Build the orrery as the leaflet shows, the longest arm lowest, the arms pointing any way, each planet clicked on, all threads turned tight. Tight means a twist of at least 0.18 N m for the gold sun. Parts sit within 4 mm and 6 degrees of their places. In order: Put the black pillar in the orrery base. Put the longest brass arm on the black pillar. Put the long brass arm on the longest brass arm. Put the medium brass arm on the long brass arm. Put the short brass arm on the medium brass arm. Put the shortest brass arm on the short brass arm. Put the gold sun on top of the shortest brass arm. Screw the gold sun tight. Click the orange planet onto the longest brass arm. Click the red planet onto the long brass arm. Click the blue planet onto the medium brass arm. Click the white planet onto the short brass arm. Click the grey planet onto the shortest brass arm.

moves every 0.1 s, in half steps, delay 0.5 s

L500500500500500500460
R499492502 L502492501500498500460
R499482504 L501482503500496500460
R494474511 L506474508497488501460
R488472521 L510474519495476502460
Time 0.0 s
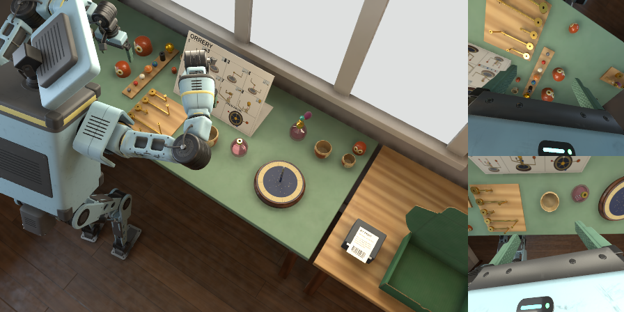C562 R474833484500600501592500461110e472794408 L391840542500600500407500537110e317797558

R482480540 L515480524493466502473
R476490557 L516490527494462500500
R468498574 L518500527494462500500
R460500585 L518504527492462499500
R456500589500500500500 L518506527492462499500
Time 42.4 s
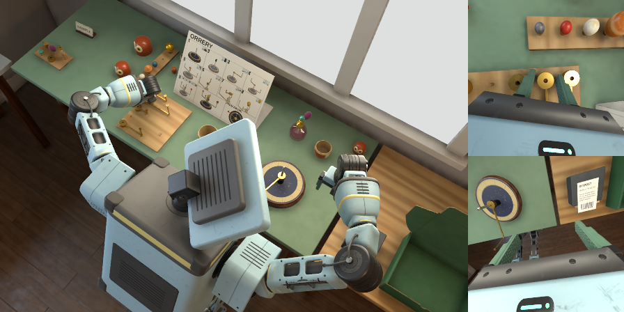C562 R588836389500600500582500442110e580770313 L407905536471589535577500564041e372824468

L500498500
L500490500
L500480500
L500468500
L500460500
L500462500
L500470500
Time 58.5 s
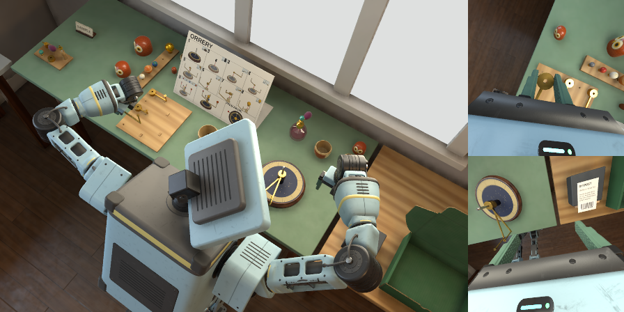C562 R588836389500600500582500442110e580771313 L389874502459589518540500592031e348821449

L590488460498530499500e546476537
L596492457500532500500e555472543
L600494457500534500500e564472541
L601496455498534499500e572474542
L601494455498532499500e577474540
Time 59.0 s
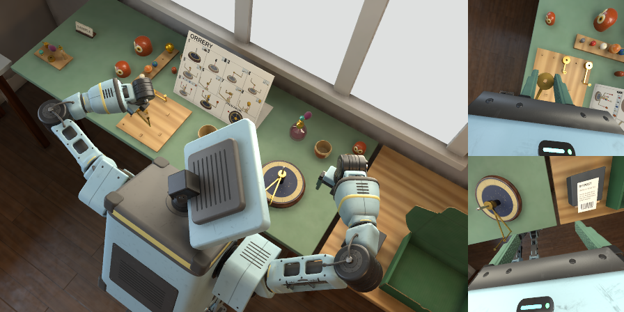C562 R588836389500600500582500442110e580770313 L407863495462589526557500582031e354817454

L601496455498532499500e582474537
L601496455501532498500e589474531
L601494455501534498500e593476526
L599494454500534500500e595480520
L601494455498534499500e597482515
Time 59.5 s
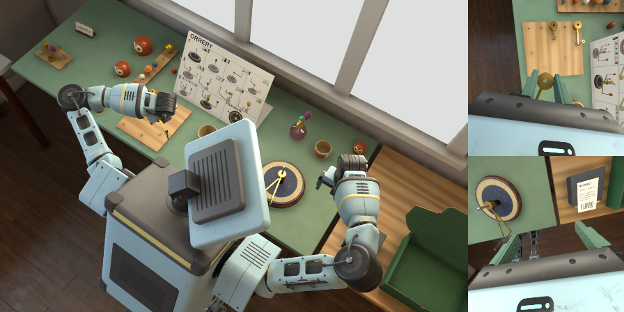C562 R588836389500600500582500442110e580770313 L433861483472589536579501561031e370810465

L601496455498532499500e597482508
L601494455500532500500
L601494455500534500500
L601494455501534498500
L601494453501534498500e587490486
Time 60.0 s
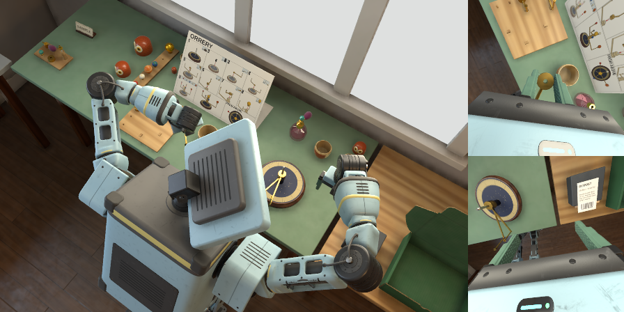C562 R588836389500600500582500442110e580770313 L461860471484589543594500534031e394803473

L601494453500534500500e588490480
L601494453498534499500e585494475
L601494453498532499500e579496473
L599496452501532498500
L599494452501534498500
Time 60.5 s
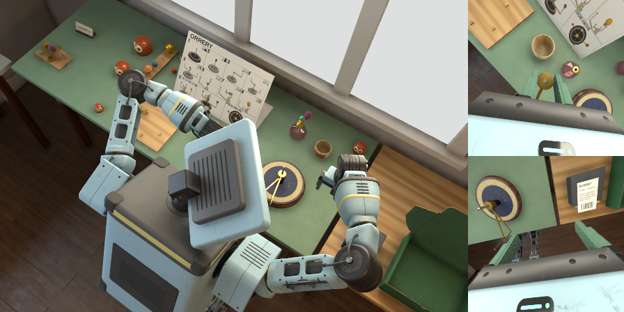C562 R588836389500600500582500442110e580770313 L488858459498589545600500504031e421800474

L599494452501534498500
L601496453500534500500
L601500453498534499500
L599506452499532497500
L585514458501528498500e552512459
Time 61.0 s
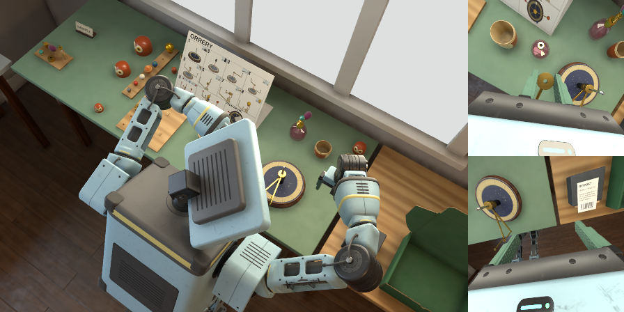C562 R588836389500600500582500442110e580770313 L513857448510589544597501476031e444799467

L569522467501524498500e544516465
L543524481501514498500e526516480
L519526494500506500500e511516493
hold
L500504500
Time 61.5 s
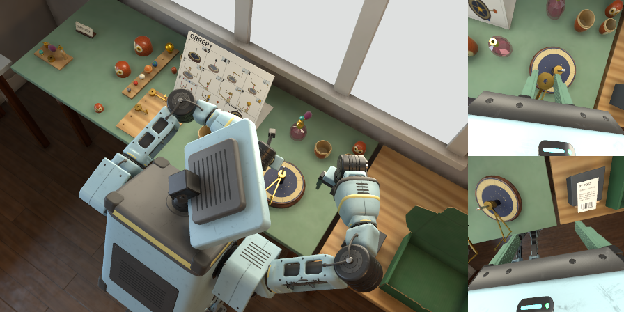C562 R588836389500600500582500442110e580770313 L542858433524589537584500445031e463802456

L498500499500500500500
hold
L501500503
L507502511
L514506520
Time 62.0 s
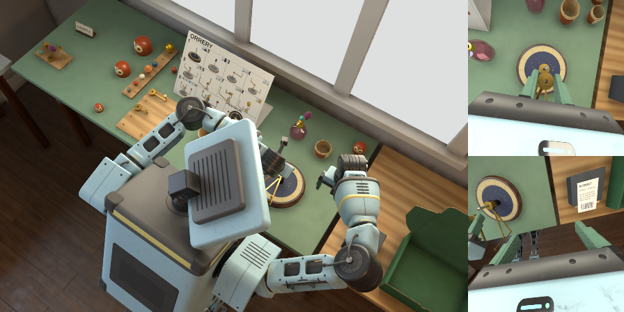C562 R588836389500600500582500442110e580770313 L550863430528589535578500438031e470805451

L519510524
L520514522498500499500
L512514515
L504514508
L499514502
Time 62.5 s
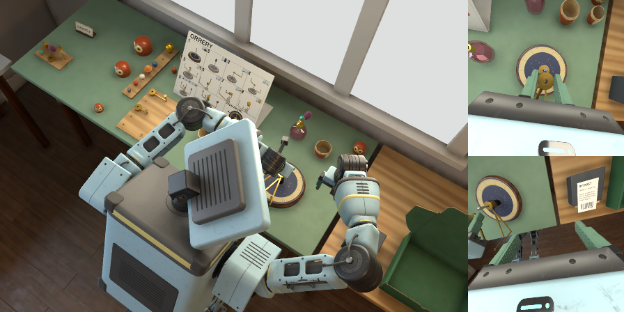C562 R588836389500600500582500442110e580770313 L551863431528589535578500437031e470805451

L500518500
L500530500
L500540500
L500548500
L500552500
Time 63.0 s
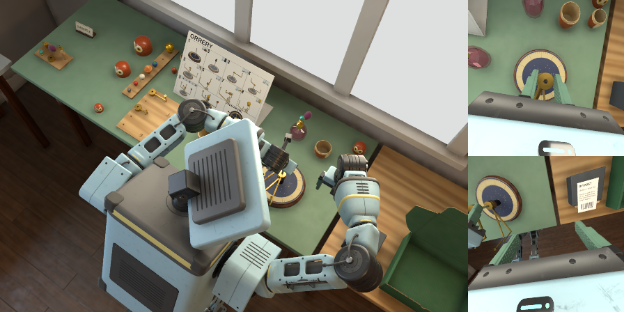C562 R588836389500600500582500442110e580770313 L554867435528589535578499438031e470808450

L502542501
L502526501
L502510501
hold
hold
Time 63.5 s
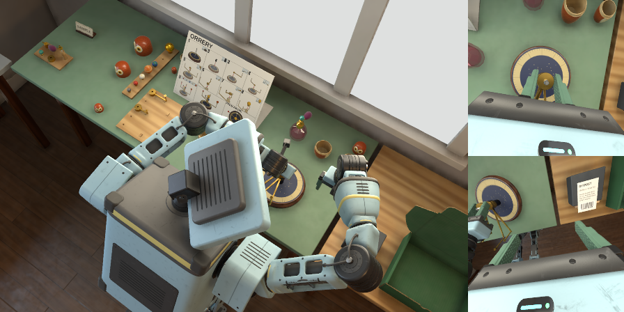C562 R588836389500600500582500442110e580770313 L554877435528589535578499438031e471813451

L502504501500500500510
hold
hold
L498500499
L498492499
L500480500
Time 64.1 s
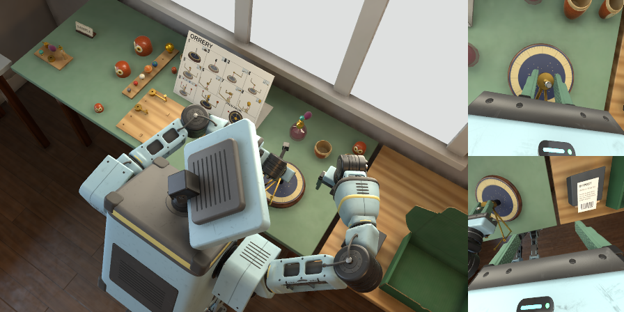C562 R588836389500600500582500442110e580770313 L554881435528589535578499438031e472817450

L499458502
L497432501
L491412507500498500500
L483406511499496502500e480444508
L474412519499494502500e475444510
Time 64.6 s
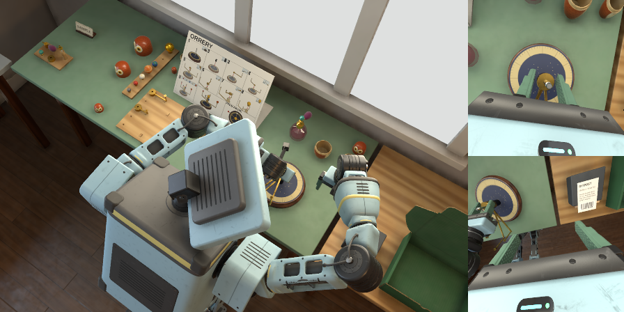C562 R588836389500600500582500442110e580770313 L554882435528589535578499438041e472817450

L468428525502492501500
L462446531500490500500
L453462537500488500500
L444472544500486500500
L433486551500484500500
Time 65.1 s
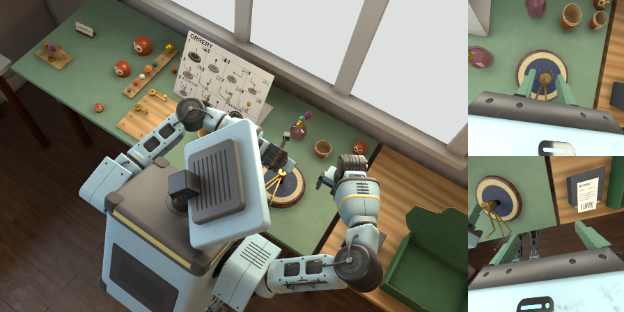C562 R588836389500600500582500442110e580770313 L553863436528589535579499439041e469807452

L425500556500480500500
L419512561500478500500
L416520566501478503500
L413522567501478503500e422504536
L413522567500478500500e424506530
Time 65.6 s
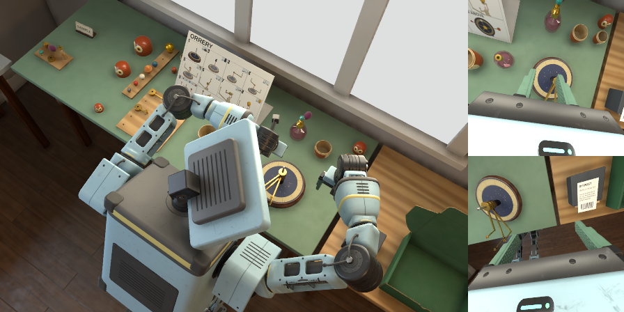C562 R588836389500600500582500442110e580770313 L541849445524589538585500447041e458798458

L413524567500476500500e421508527
L413526567500476500500
L414524570500476500500
L414526570499476502500
L415526568499476502500
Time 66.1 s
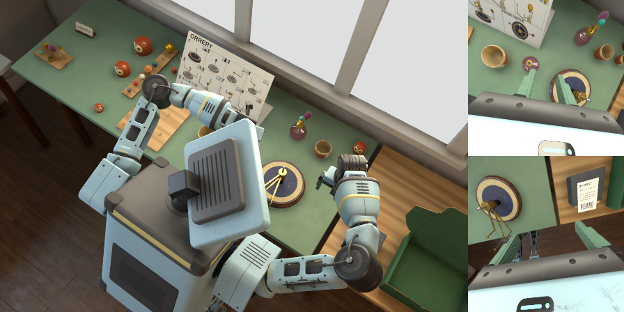C562 R588836389500600500582500442110e580770313 L519852462516589542593500464041e439799469

L417528568500476500500
L415528568500476500500e425514501
L414526570502476501500
L416524570502476501500
L416526570500476500500
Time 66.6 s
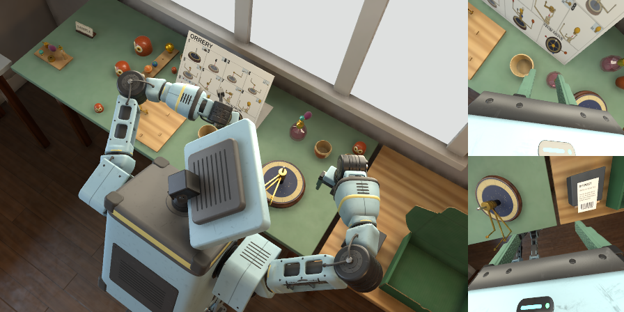C562 R588836389500600500582500442110e580770313 L496859480507589545599500485041e417803475

L416526570500476500500
L416524570500476500500e451510489
L416522570499474502500
L416518570500474500500
L416522570500474500500
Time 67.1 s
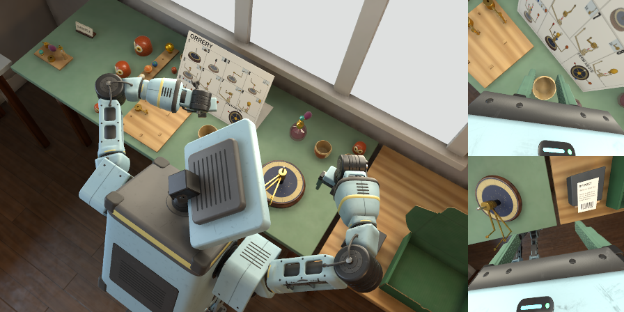C562 R588836389500600500582500442110e580770313 L473866498497589546600500508041e398808475

L416520570500474500500
L418518571500474500500
L419522569502476501500e485508495
L419530567502476501500e491508497
L425538563500476500500e498512499
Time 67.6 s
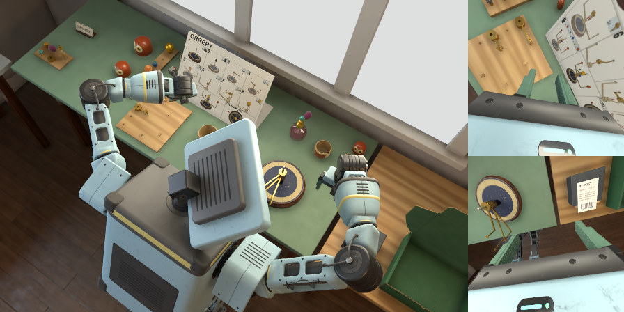C562 R588836389500600500582500442110e580770313 L449872517486589543595500531041e384813472

L434548555500480500500
L449558544502484501500
L462572531500488500500
L478566520500492500500
L490548509
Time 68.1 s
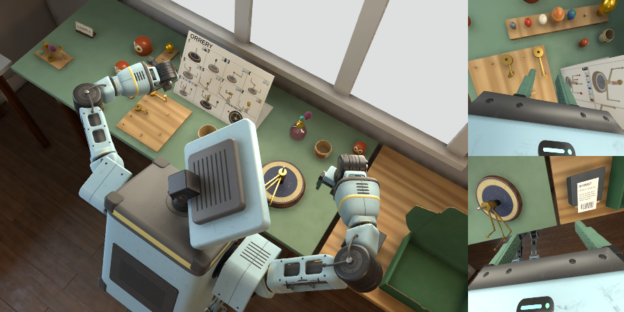C562 R588836389500600500582500442110e580770313 L427879536476589539585500552041e378816470

L499526502
L501510498
hold
L500500500
hold
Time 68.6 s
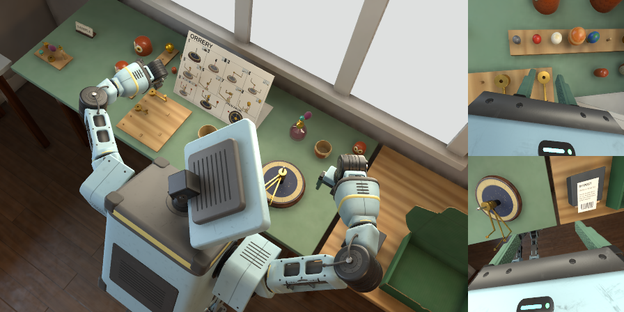C562 R588836389500600500582500442110e580770313 L414895546471589534577501564041e382823472

L500504500
L500512500
L500520500
L500528500
L500528500
L500524500
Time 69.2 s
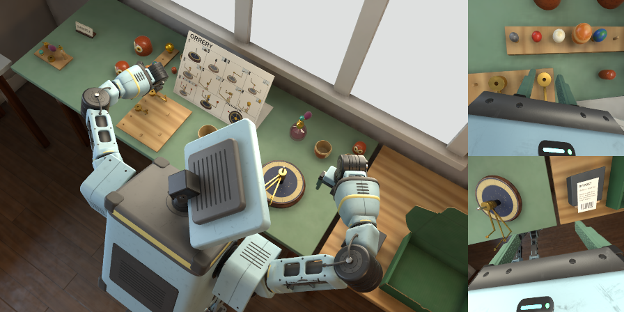C562 R588836389500600500582500442110e580770313 L414898547471589535577500564041e382824472

L500516500
hold
hold
L500500500500500500460
hold
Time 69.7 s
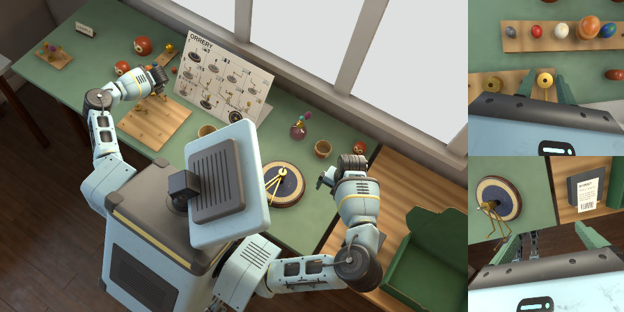C562 R588836389500600500582500442110e580770313 L414904547471589535577500564041e384826472

hold
hold
hold
L500492500
L500482500
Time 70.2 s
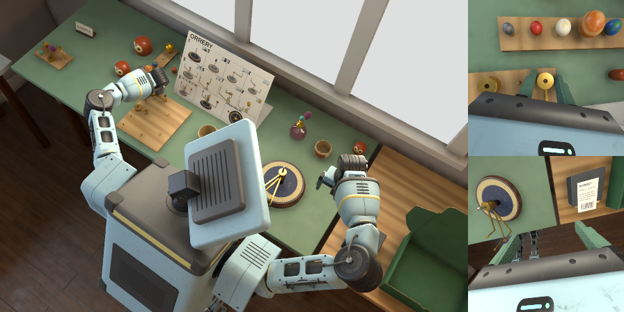C562 R588836389500600500582500442110e580770313 L414906547471589535577500564031e384827473

L500468500
L500460500
L500460500e492478497
L500468500
L500482500
hold
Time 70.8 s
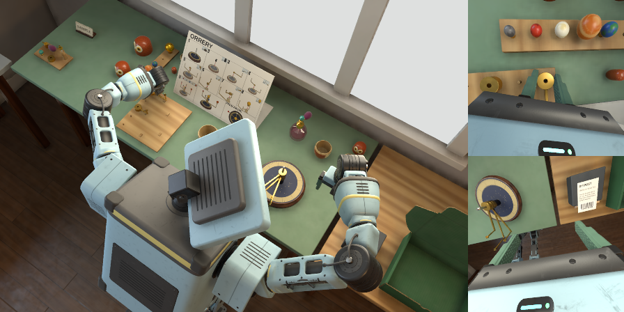C562 R588836389500600500582500442110e580770313 L414903547471589535577500564031e384826472

hold
hold
L501486498
L503468499
L506440496
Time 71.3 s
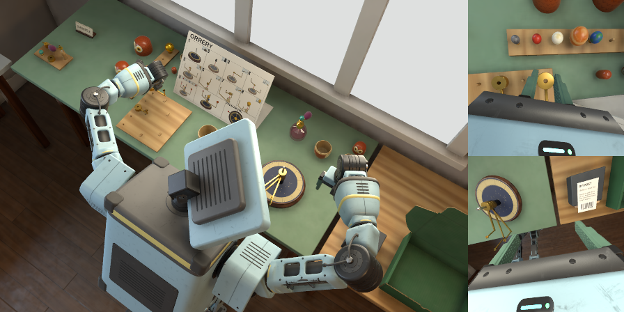C562 R588836389500600500582500442110e580770313 L414896547471589535577500564031e382823472

L510420491501502498500
L519412483501506498500
L526416475500508500500
L537428468499508502500
L545440463499510502500e501474498
L556452454500514500500e503474499
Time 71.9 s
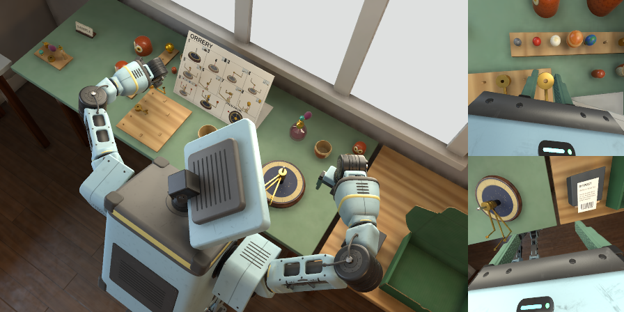C562 R588836389500600500582500442110e580770313 L414889546471589535577500564031e380820471

L564460444500516500500
L571474438500518500500
L576486433500520500500
L582492429498520499500
L587494427498522499500e537484511
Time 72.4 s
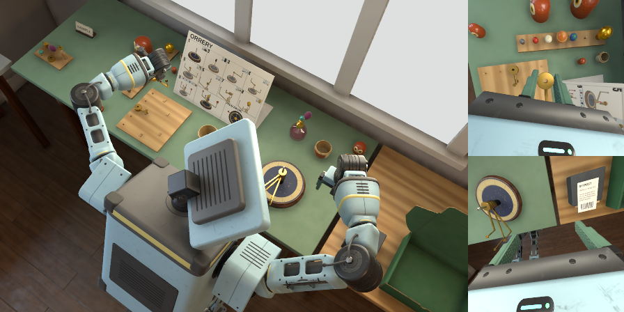C562 R588836389500600500582500442110e580770313 L422868539474589537581500558031e377813470

L587494427500522500500
L587496427500522500500
L586500424497522501500
L586494424500522500500
L586492424500522500500e564484510
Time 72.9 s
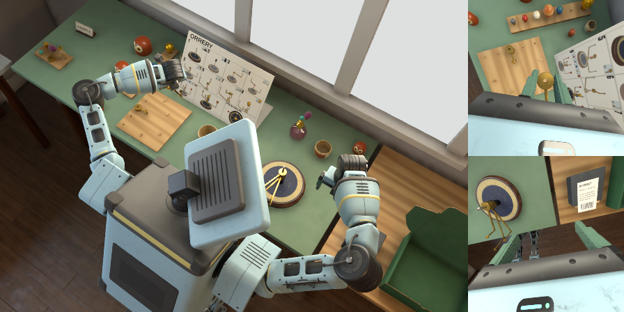C562 R588836389500600500582500442110e580770313 L442862522481589541590500543031e381810471

L585494426498522499500e572480506
L588494425498522499500e573484504
L588490425501522498500e578486500
L586496424500522500500e582490497
L588494425500522500500e583492493
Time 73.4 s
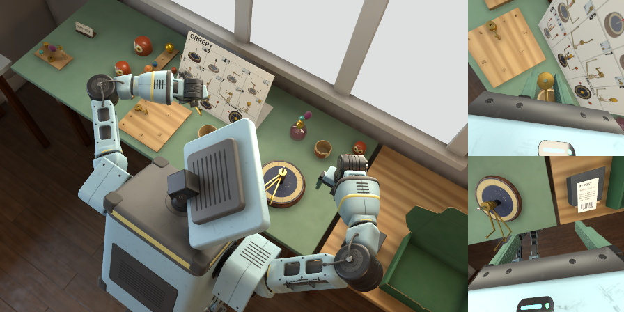C562 R588836389500600500582500442110e580769313 L465861503489589544597500524031e395807474

L586496424500522500500e582492489
L586494424500522500500e587492482
L587492427500522500500e584490477
L588494425500522500500e586494471
L586496424498522499500e583498468
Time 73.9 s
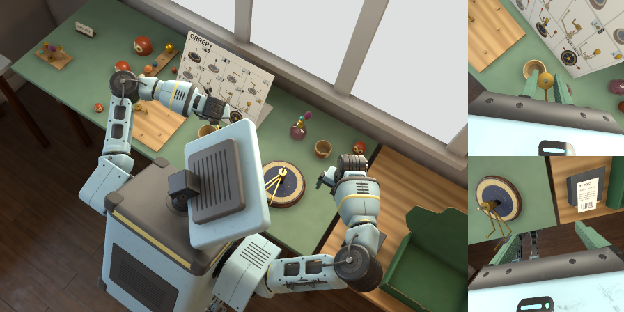C562 R588836389500600500582500442110e580770313 L489859482499589546600500503031e415803475

L586496424498522499500e581498463
L586494424501522498500
L587494422501522498500
L587500422500522500500
L585504426500522500500
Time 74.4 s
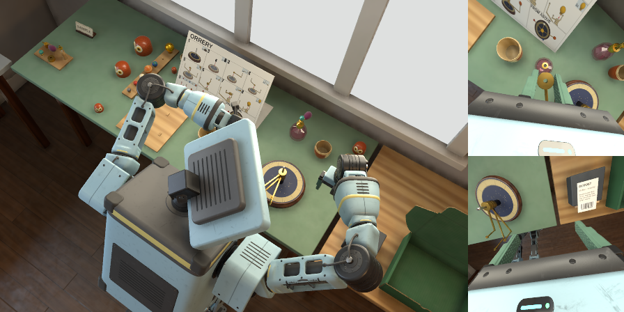C562 R588836389500600500582500442110e579770313 L513857462507589545599500483031e439801469

L576514433501520498500
L564522444501516498500
L540526463500510500500
L520524484498506499500
L506514496
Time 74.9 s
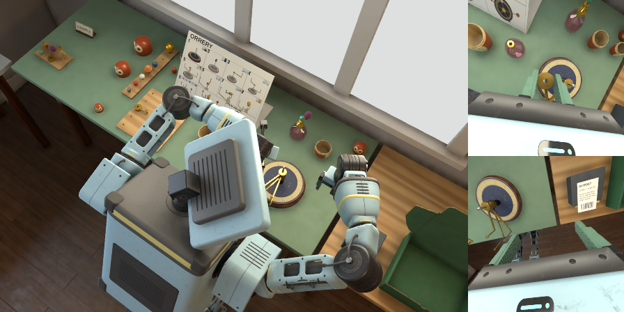C562 R588836389500600500582500442110e580770313 L536857441516589542593500463031e461801457

hold
L500500500
L500500500
L502500501
L506502508
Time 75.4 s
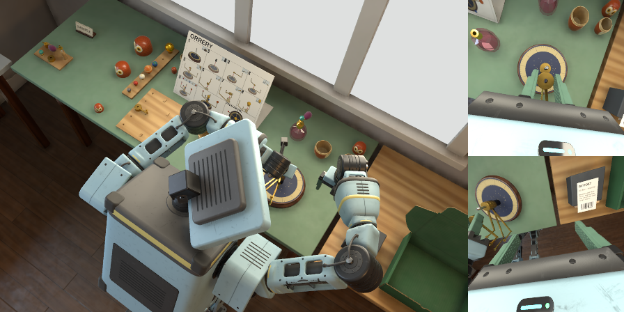C562 R588836389500600500582500442110e580770313 L551862429521589540588500452031e473806447

L509504518
L512508525
L515510529
L510512520
L504514508
L502514501
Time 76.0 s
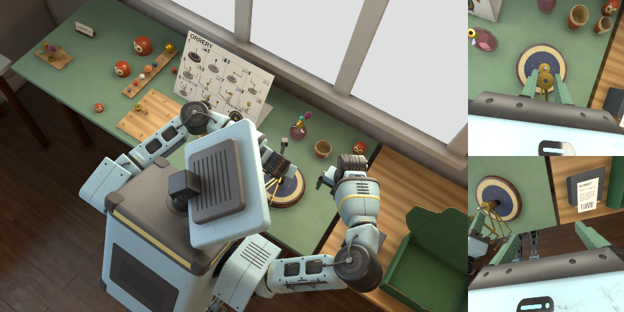C562 R588836389500600500582500442110e580770313 L551863430522589539588500452031e473806447

L501516498
L500518500
L500528500
L502534501
L502542501
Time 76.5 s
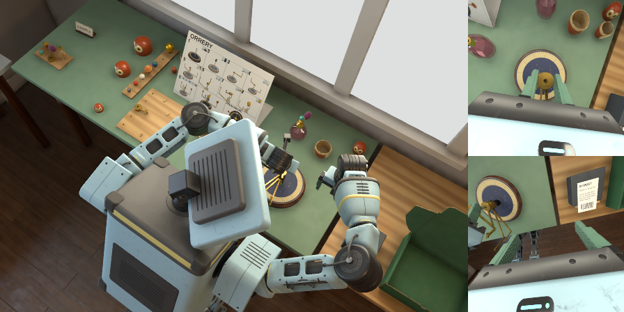C562 R588836389500600500582500442110e580770313 L554866435522589539588500452031e473809447

L501536503
L501522503
hold
hold
hold
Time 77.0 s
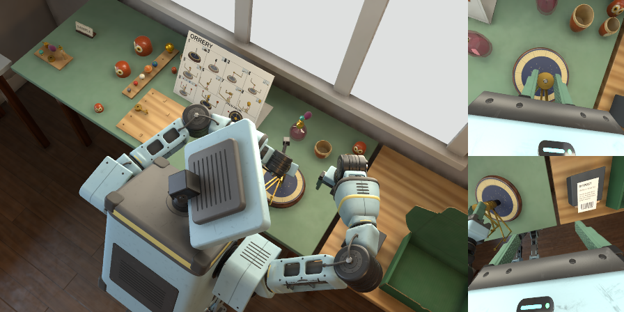C562 R588836389500600500582500442110e580770313 L554872435522589540588500452031e474812447

L501504503500500500510
hold
hold
hold
L498492499e501488498
L498480499
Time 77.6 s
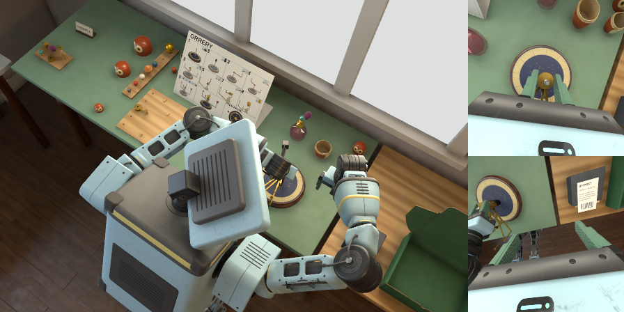C562 R588836389500600500582500442110e580770313 L554877435522589540588500452031e474815447

L498460499
L495440502
L482430509500496500500
L466434518500492500500
L450450527500488500500
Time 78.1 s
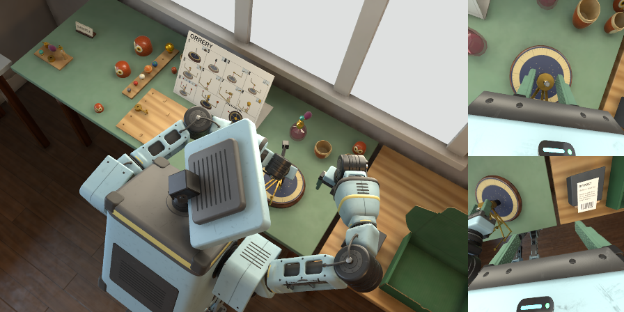C562 R588836389500600500582500442110e580770313 L554878435522589540588500452041e474814447

L438468533500486500500
L425486539500482500500
L411500547499478502500
L406510552499478502500
L404518551500478500500e429500545
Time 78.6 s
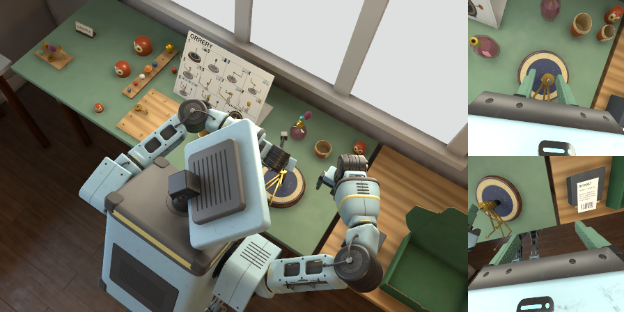C562 R588836389500600500582500442110e580770313 L550863437521589540589500454041e470806450

L405522554500476500500e427498540
L408520557499476502500
L411516560499476502500
L410518564499476502500
L413516567500476500500
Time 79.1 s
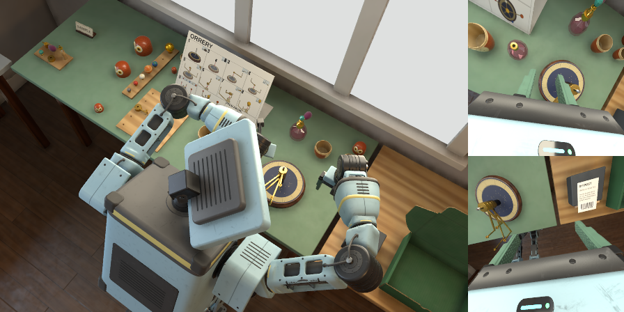C562 R588836389500600500582500442110e580770313 L529859448514589543595500470041e454803462

L416514570500476500500
L419512573499476502500e416506515
L420510576499476502500e423506509
L424506577500474500500e424506505
L425506580502474501500e432506502
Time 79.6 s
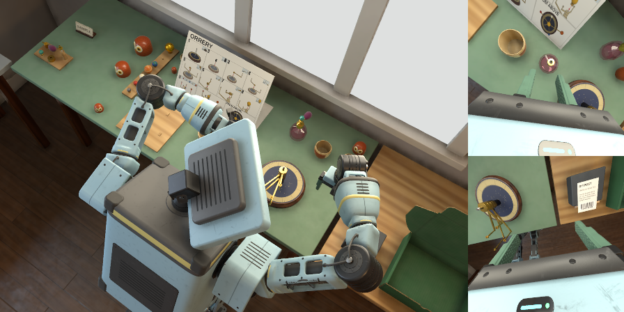C562 R588836389500600500582500442110e580770313 L507864462505589545599500489041e433804472

L425506580502476501500
L422510577500476500500
L418510571500474500500
L416512566500474500500
L411514562500472500500e443506488
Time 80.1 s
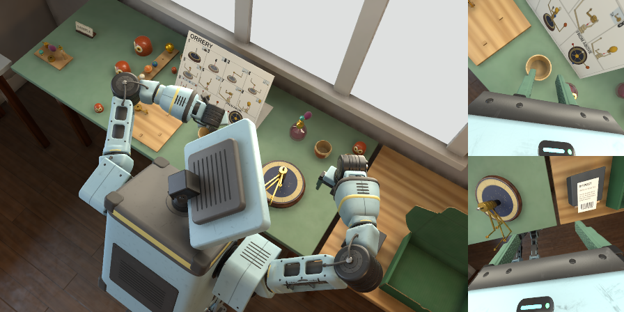C562 R588836389500600500582500442110e580770313 L482867483494590544599500514041e411807476

L408516557500472500500
L404516549502474501500
L402520544502474501500
L399522539500472500500
L399524535500472500500
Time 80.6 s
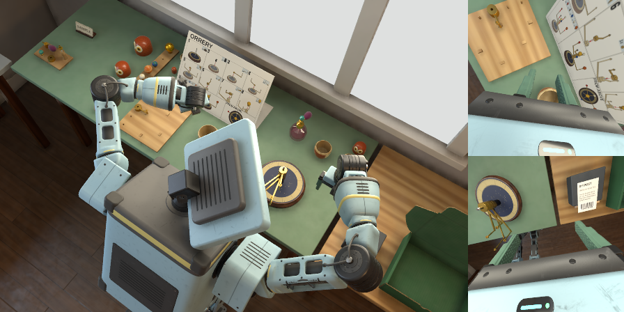C562 R588836389500600500582500442110e580770313 L460870503484589542593500537041e393810474

L398526530500474500500
L399532528500474500500e457514478
L406540526500474500500e461510478
L414546523502476501500
L427554521501480503500
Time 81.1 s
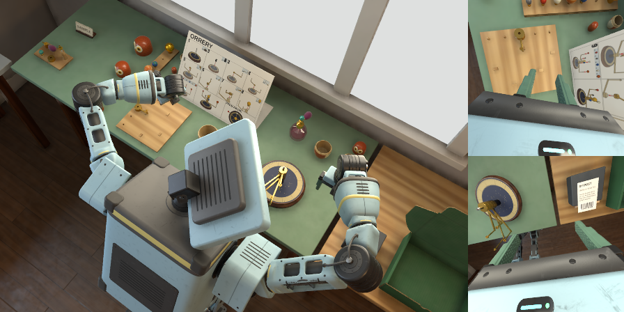C562 R588836389500600500582500442110e580770313 L434875516474589536580500559041e377814470

L443566516499486502500
L464560511500492500500
L483544505500496500500
L497524501
L500510500
